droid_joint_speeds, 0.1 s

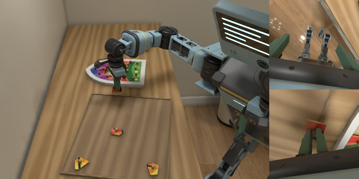R joints 128 106 -87 107 -89 98 19, 320 -602 77, 0 0 -100, -31 -95 0, 11. L joints 140 27 -60 114 -58 115 -81, 350 107 289, 0 0 -100, 0 -100 0, 110. Torso joints 332. Base. Camera 1004 322 915, -52 -61 -60, -76 66 -1

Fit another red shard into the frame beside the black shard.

[-0.06, 0.11, 0.06, -0.09, -0.01, -0.01, -0.89, 0.94, 0.00, 0.00, 0.00, 0.00, 0.00, 0.00, 0.00, 0.00, 0.000, 0.000, 0.000, 0.00]
